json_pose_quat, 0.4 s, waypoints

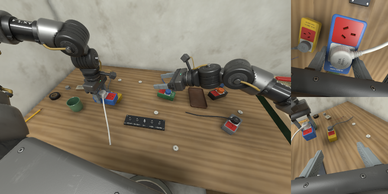R 542 92 203, 13 89 -44, 99 -15 -1, 78. L 414 358 131, 0 0 -100, -99 -12 0, 55. Base. Head 19 47. Camera 126 26 543, 64 22 -74, 32 -95 0
{"right": {"position": [0.542, 0.092, 0.203], "rotation": [0.348, -0.644, -0.553, -0.398], "gripper": 0.078}, "left": {"position": [0.414, 0.358, 0.131], "rotation": [0.000, -0.747, 0.665, 0.002], "gripper": 0.055}, "base": [0.000, 0.000, 0.000], "head": [0.327, 0.829]}

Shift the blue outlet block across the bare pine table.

{"right": {"position": [0.541, 0.092, 0.203], "rotation": [0.351, -0.646, -0.550, -0.397]}, "left": {"position": [0.451, 0.322, 0.132], "rotation": [0.001, -0.936, 0.351, -0.003], "gripper": 0.045}}
